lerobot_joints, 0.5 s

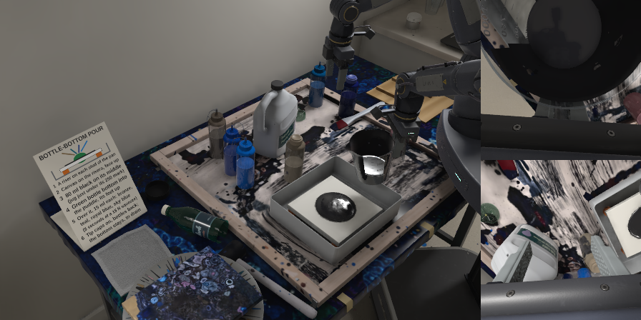R joints -6 28 1 85 -22 71 2, 506 -217 1092, 0 0 -100, -22 98 0, 74. L joints -8 43 36 113 -50 56 -99, 357 1 980, 1 0 -100, 8 -100 0, 12. Torso joints 581. Base. Camera 836 1064 1854, -2 -76 -64, -100 3 0
{"right_j1.pos": -5.8, "right_j2.pos": 27.7, "right_j3.pos": 0.7, "right_j4.pos": 85.1, "right_j5.pos": -21.5, "right_j6.pos": 70.6, "right_j7.pos": 1.7, "right_grip.pos": 68, "left_j1.pos": -8.1, "left_j2.pos": 43.2, "left_j3.pos": 35.8, "left_j4.pos": 112.7, "left_j5.pos": -49.6, "left_j6.pos": 56.3, "left_j7.pos": -99.0, "left_grip.pos": 11, "t1.pos": 581.0, "forward.pos": 0.0, "left.pos": 0.0, "turn_left.pos": 0.0}

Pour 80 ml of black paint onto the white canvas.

{"right_j1.pos": -5.8, "right_j2.pos": 27.7, "right_j3.pos": 0.7, "right_j4.pos": 85.1, "right_j5.pos": -21.5, "right_j6.pos": 70.5, "right_j7.pos": 1.7, "right_grip.pos": 68, "left_j1.pos": -25.8, "left_j2.pos": 53.3, "left_j3.pos": 33.8, "left_j4.pos": 105.3, "left_j5.pos": -59.5, "left_j6.pos": 55.5, "left_j7.pos": -92.5, "left_grip.pos": 0, "t1.pos": 581.1, "forward.pos": 0.0, "left.pos": 0.0, "turn_left.pos": 0.0}
